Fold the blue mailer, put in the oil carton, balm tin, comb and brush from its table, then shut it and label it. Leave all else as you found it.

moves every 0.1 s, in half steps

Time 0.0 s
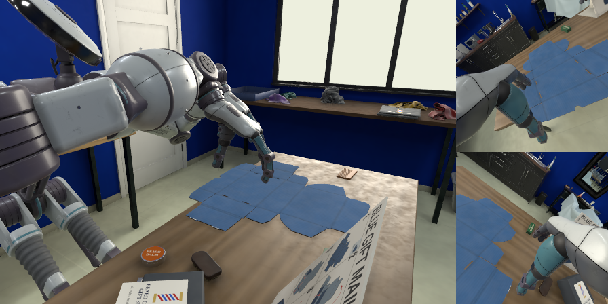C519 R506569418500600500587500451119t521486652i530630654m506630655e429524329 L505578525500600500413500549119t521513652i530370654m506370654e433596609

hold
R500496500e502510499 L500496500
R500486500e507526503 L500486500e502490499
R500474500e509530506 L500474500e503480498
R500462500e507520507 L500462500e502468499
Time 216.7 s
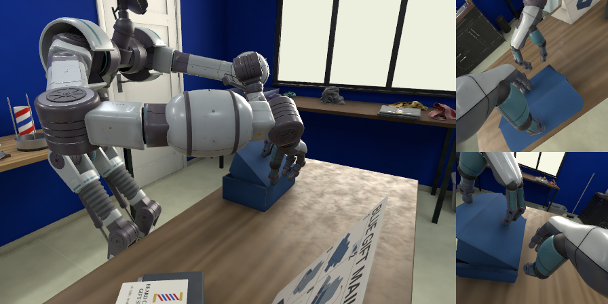C519 R539590448483596522570496571041t522527653i530589655m506589654e421534396 L518573482479596518428472564090t522497653i530387655m506387654e518526604

R510554535e538516522 Lm500501501
R490518517496498501500
R486502505
hold
hold
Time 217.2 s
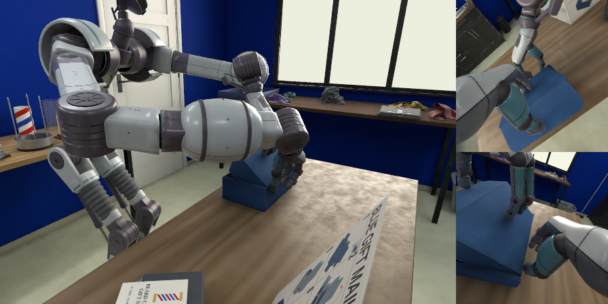C519 R538597452480597517566500575041t522527653i530589655m506589654e425536399 L518572482479596518428472564090t522497653i530387655m506387655e518526604

hold
R497502502 L500508503495500493500t500497500i500503500m500502500
R491500504500502500500 L496512505491502487500t500495500i500505500m500505500
R491500504 L495514506487502485500
L496514505487500485500t500497500i500501500m500500499
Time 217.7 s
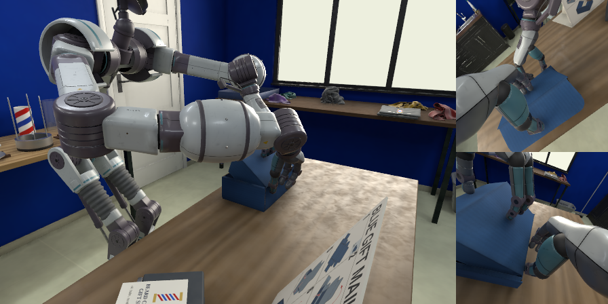C519 R537597453481597517567500574041t521527653i530589655m506589654e424536398 L518574482487598512427482566084t522495653i530391655m506390655e518529609

L498514504487500485500t500495500i500501500m500500499
L500514503487502485500t500493500i500504500m500502499
R500500500 L498514504486502483500m500503500
L500512503484500484500t500494500i500504500m500504500e493514529
L504510502484500484500t500494500i500504500m500503500
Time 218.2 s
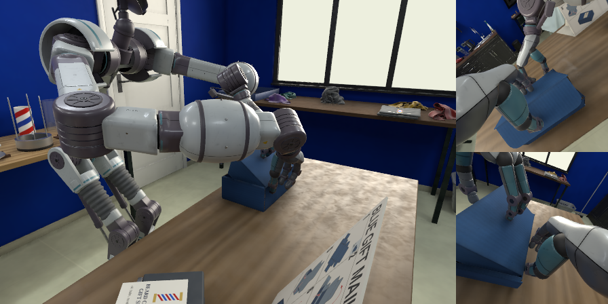C519 R537597453481597517567500574041t521527653i530589655m506589654e424536398 L518578482501600499426501567076t522490653i530394655m506393654e516533616

L507508500487500485500i500504500m500503500
L510508498487500485500t500494500i500504500m500503500
L510508498486500483500t499494500i500503500m500503500
L510510498486500483500i500503500m500503500
Rt502500500 L506512498486500483500t500494500m500503500
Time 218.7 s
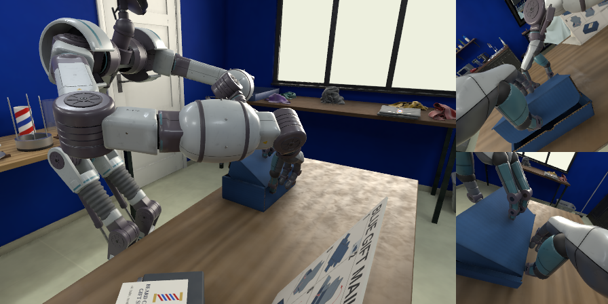C519 R537597453481597517567500574041t521527653i529589655m506589654e424536398 L520579481515598487428520566067t522486653i530400655m506397654e514539621

L499520506485500482500t500495500
Rt502501500 L489532512486500483500
Ri501500500 L485538513487500485500t500494500i500503500m500503500e477542531
L484536511489500488500e480536527
L490526507493500493500i500505500
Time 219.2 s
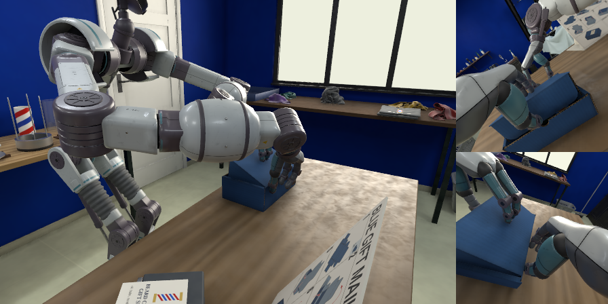C519 R537597453481597517567500574041t521527653i530589655m506589654e424536398 L518586483528593475431538562064t522484653i530400655m506399654e509548628

hold
Lm500504500
L500508500
Rt501500501 L498506501502502503500
L492498503511500512500
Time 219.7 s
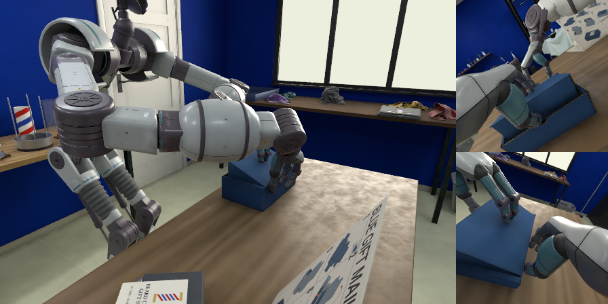C519 R537597453480597517567500574041t522527654i530588655m506589654e424536398 L517586484527593475431537563061t522480653i530400655m506399655e508549629

L483490504521500522500
L480492507524500527500
R501494494499502498500t499500499 L483500507525500529500t500496499i500505499m500505499e521458471
R502464479497510495500 L489508508524500527500t500496500e518464470
R498430462493522490500 L492508506523500526500t500494500i500504500e514472468
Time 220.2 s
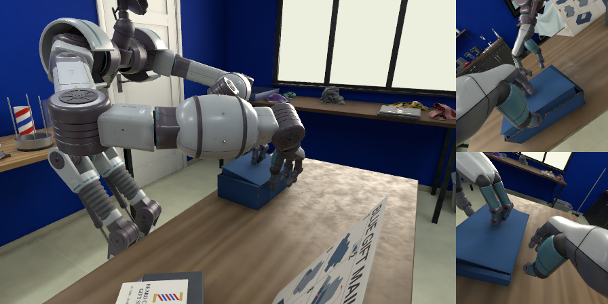C519 R538592450484597516571500571041t522527653i530589655m506589654e422534397 L512587487505600496426506567054t522478653i530405654m506403654e513540622

R468418454489538484500 L492512503521500522500t500494500i500504500m500504500
R431428458483548480500 L496512501518500519500t500494499i500505500m500504500
R398438462484554477500e339460445 L497512500515500514500t499505500i500499500m500500501
R388446469484550477500e339466459 L499508498510500510500
R428470485490530485500 L500506500505500507500i500496501
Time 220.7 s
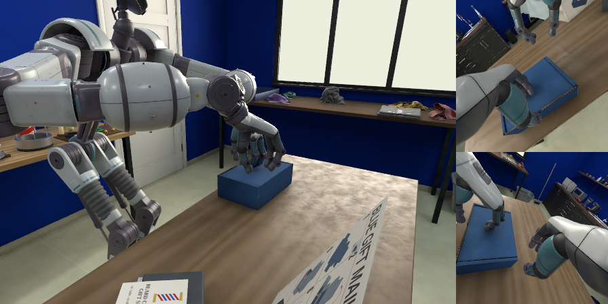C519 R517574439507600503593492535041t521527653i530589655m506589654e388522383 L511589487491599508426488567053t521478653i530406654m506405655e515537616

R530514508505488507500 L503502500499500498500m500499500
Li500498501
hold
Ri499500500 Li500498500
hold
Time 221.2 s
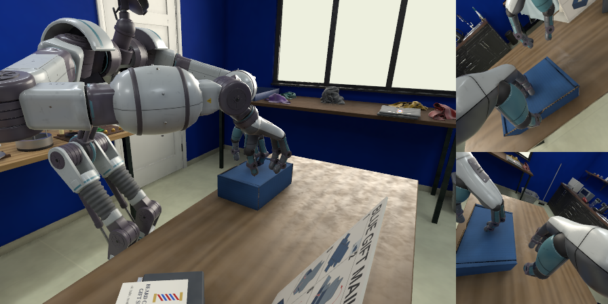C519 R523577441502600507591495542041t521527653i530589655m506589654e393524384 L511589487492599507426489567054t521480653i530406655m506404654e515537617

R487494499499504498500 L496502501i500496500
R462484495495514493500 L497506500504500502500i500498500
R445476492495520489500 L496506501506500505500
R458482493
R486494498499504498500 L494508502
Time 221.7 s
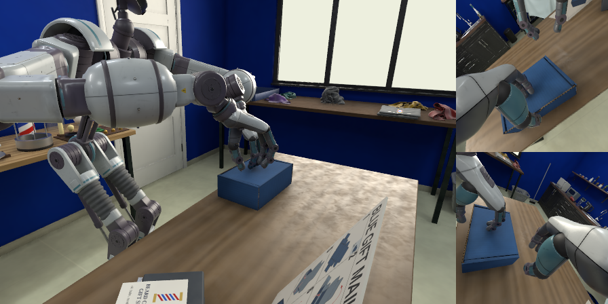C519 R514573439509600503594491532041t521527653i529589655m506589654e382520382 L510589488491599509426487566056t521480653i530402655m506404654e515537616

hold
R506504501500500500500 Li500501500
Li500501500
hold
L498508501
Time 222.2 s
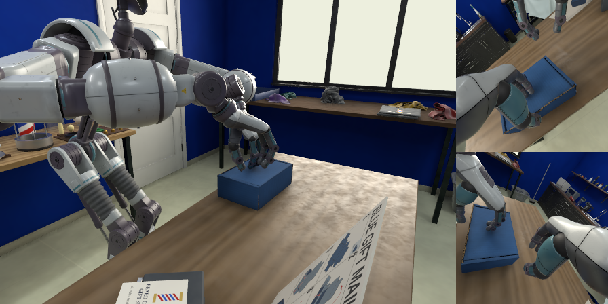C519 R515573439509600503594491532041t521527653i529589655m506589654e381520382 L510589487491599509426487567056t521480653i530403654m506404654e515537616

Li500501500
R502500499
R500500497 Li500502500
hold
hold
R500500500 L501486502t500501500i500501501m500499500
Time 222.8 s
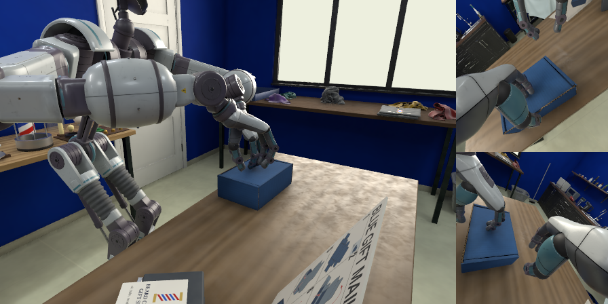C519 R515573439509600503594491532041t521527653i529589655m506589654e381520382 L510589487491599509426487567056t521480653i530404654m506404654e515537616

L506462505501502502500t500503500i500498501m500496500
L524438517500514500500i500497500
L542434532500530500500e505450548
L555446540498546501500
L560466543496558501500i500499500
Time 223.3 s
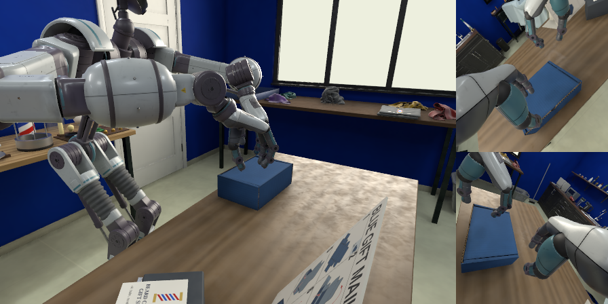C519 R515573439509600503594490532041t521527653i529589655m506589654e381520382 L518575493493599511442487580061t521483653i530402655m506401654e516528624

L565480547496564501500
L568482548497566500500
L571484548496566501500
L574486550496566501500
L578490555497566500500
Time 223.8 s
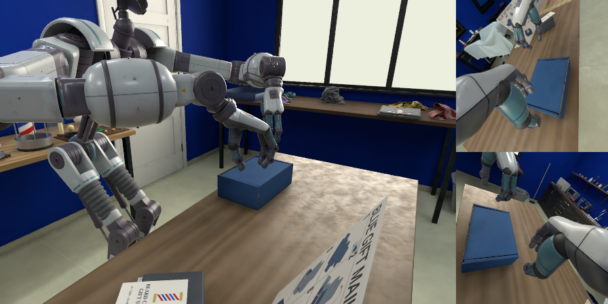C519 R515573439509600503594491532041t521527653i529589655m506589654e381520382 L536571506500599511499489599062t521483653i530401655m506401654e513526636

L574492553497562500500e502496496
L547496533498538501500
hold
L500500500503502500500
hold
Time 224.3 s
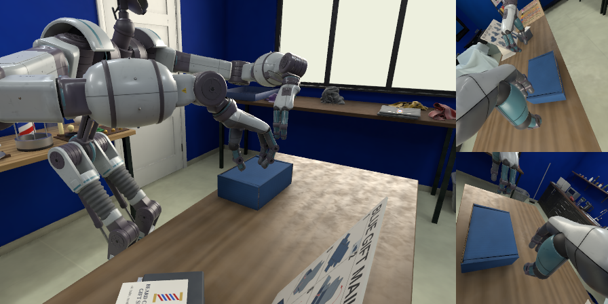C519 R515573439509600503594491532041t521527653i529589655m506589654e381520382 L546569513503600509529491595062t521483653i530401655m506401654e514526636

L500500500500500500500
L501502502
L503502508 B500499499
L504502512500498500500 B500498497
L504500519 B500497495
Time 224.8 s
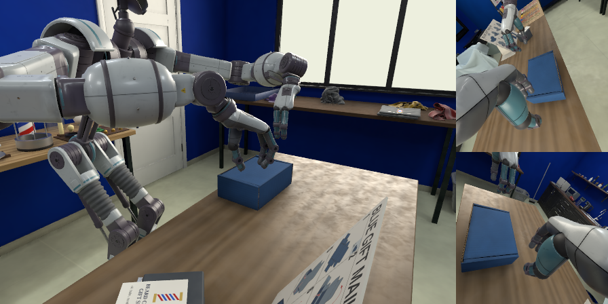C519 R514573438509600503594491532041t521527653i529589655m506589654e380520382 L547570514503600509528491595062t521483653i530401655m506401654e513526636

L506500525500496500500 B501495492
L508500536 B501494490
L511500544502496499500 B501493488
L511500551502494499500e487492544 B500492487
L511498558500494500500e486490546 B500490485
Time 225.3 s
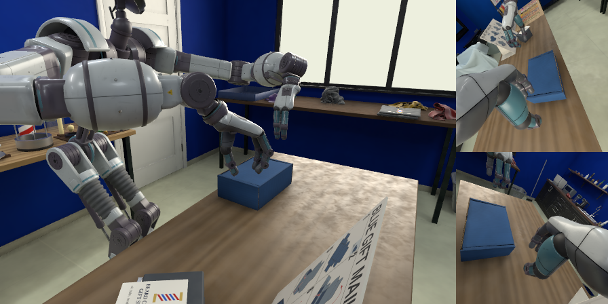C519 R509573429509600503596491528041t521527653i529589655m506589654e373520378 L547570514503600509528490595062t521483653i530401655m506401654e513525636

L512498562500494500500e482494551 B501489484
L514498568500492500500e479496557 B501489482
L517502573501492502500e475496562 B501488480
L516502579501492502500e473494563 B501487479
L516500582500490500500e471490567 B501486478
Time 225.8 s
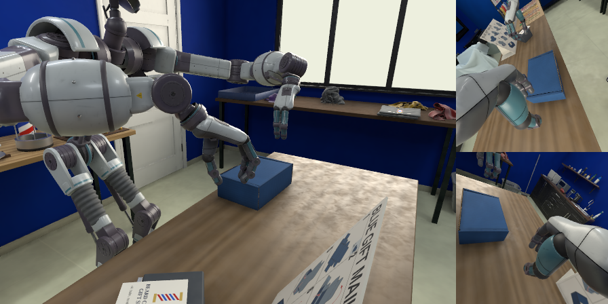C519 R498573413509600502597491521041t521527653i529589655m506589654e359520372 L547570514503600509528491595062t521483653i530401655m506401654e511524636

L517498583500490500500 B501486477
L518500588501490502500 B501485477
L519500589501490502500 B501485477
L520500591500492500500 B501485476
L519500589500492500500 B501485476
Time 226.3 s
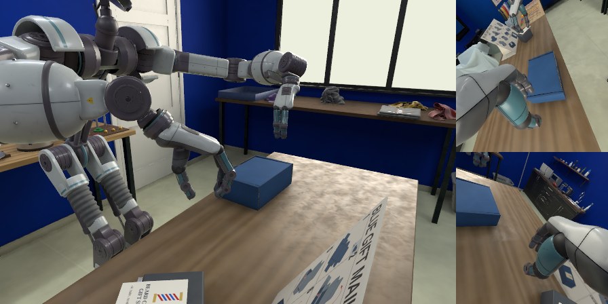C519 R483573395509600501599491513041t521527653i529589655m506589654e340520366 L547569514503600508528491596062t521483653i530401655m506401654e507522634

L517500591503490500500e462482568 B501485476
L518500588503490500500e464478564 B501485477
L518500585500490500500e465482559 B501486477
L517500581500492500500e464488557 B501487478
L516498579500492500500e465484554 B501487479
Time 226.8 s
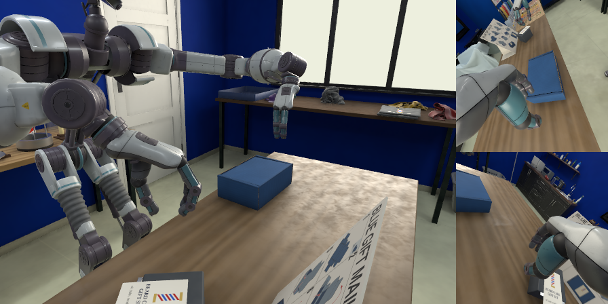C519 R466573377510600501599490504041t521527653i529589655m506589654e322520361 L547569514503600509528491595062t521483653i530401655m506401654e503518632

L517502576500492500500 B501487480
L515500570500492500500 B501488482
L513500564501494502500 B501489483
L511500558501494502500 B501490484
L511500551500494500500 B501492486
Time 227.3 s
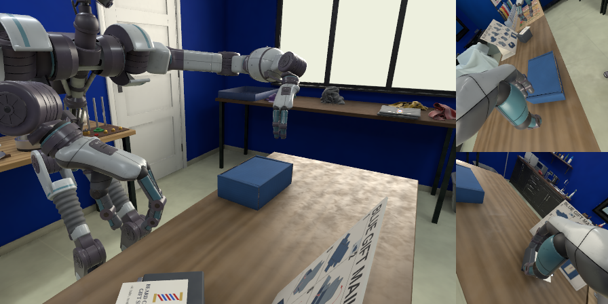C519 R452573365509600500600491497041t521527653i529589655m506589654e307520359 L546570513503600509528491595062t521483653i530401655m506401654e498514629

L511500544502494499500 B501493489
L509500538 B500494490
L508502529500498500500 B500495492
L505500521500498500500 B500496494
L502500513500498500500 B500498497
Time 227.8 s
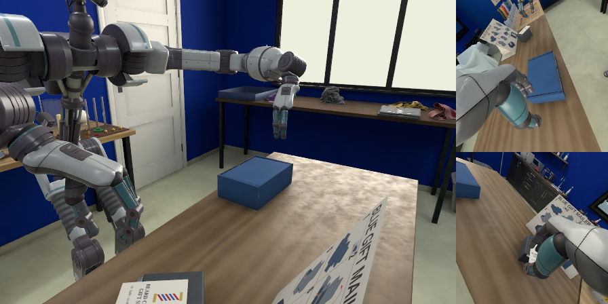C519 R445573359509600500599491494041t521527653i529589655m506589654e300520358 L546569513503600509528491595062t521483653i530401655m506401654e496512627

L502500506
hold
hold
hold
hold
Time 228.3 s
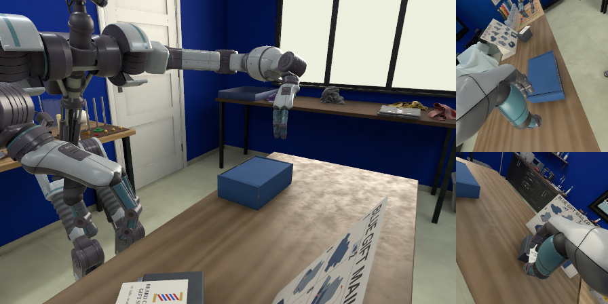C519 R445573359509600499599491493041t521527653i529589655m506589654e299520358 L547570514503600509528491596062t521483653i530401655m506401654e496512628

hold
Rt500496501i500506501m500495498
Rt499484502i497519502m501480484
Rt500472501i495528501m502468463
Rt501468499i493533497m502471451
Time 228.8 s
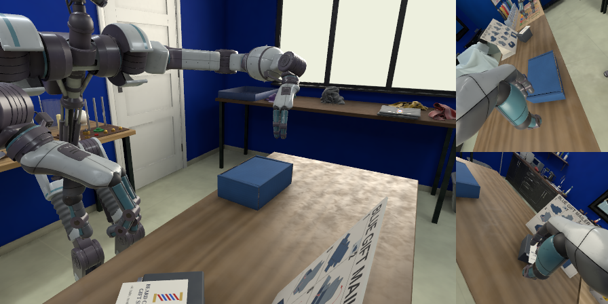C519 R445573359509600499599491493054t521513655i527606657m507568638e299520358 L547569514503600509528491595062t521483653i530401655m506401654e496512627

Rm502486461
Rt500484497i497513497m501497475
Rm500500489
Rm500500494
hold
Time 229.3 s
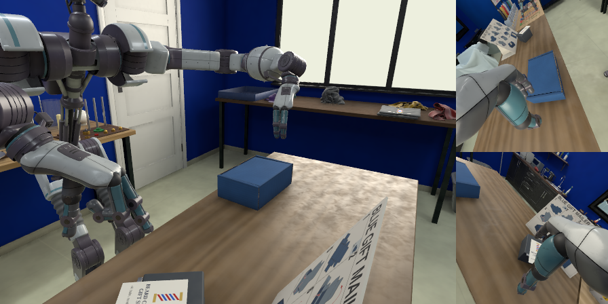C519 R445573359509600499599491493085t521487652i522630653m508554594e299520358 L546569514503600509528491595062t521483653i530401655m506401654e496512627

Rt500506501i499498500
R497504495501496492500t500509501i499495501
R493506490502490486500t500512501i499492502
R490508485503488483500t500511500i500491501
R490508485502490482500t500511500i500489501
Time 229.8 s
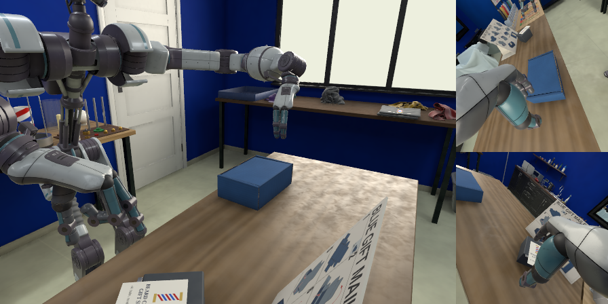C519 R444574357519598502598481500066t521501653i521620655m508554593e295520359 L546569514503600509528491595062t521483653i530401655m506401654e496512627

R491510487503490480500t500511500i500489500
R492510489505490482500t500511500i500490500
R494510487506490484500t500512500i500489500
R492510486505488482500t500512500i500489500
R491510484505488482500t500511500i500489500
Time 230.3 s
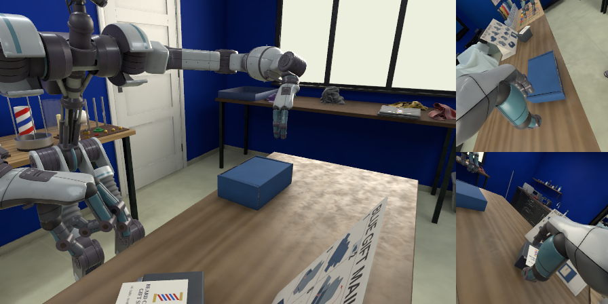C519 R442577354535593508593465509040t521518653i521603655m508554593e289522362 L547569514503600509528491595062t521483653i530401655m506401654e496511627

R491510487506490484500t500509500i500489500
R492510486506490484500t500508500i501489500
R492512486506490484500t500508500i501489500
R492512486507490483500t500509500i501489500
R494510487507488483500t500509500i501489500
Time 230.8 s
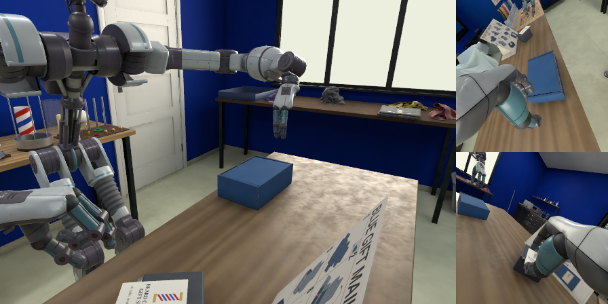C519 R440579351547586518585450515019t521530653i522586655m508554593e286527364 L546569514503600509528491595062t521483653i530401655m506401654e496512627

R494510487507488483500t500505500i501493500
R492510486508490484500t501503499i501496499m500500499
R492512486508490484500t500499500i500499500m500501500
R494510487507488483500t500502500i500497500m500501500e510550510
R494512487508488484500t500502501m500500501e512558514
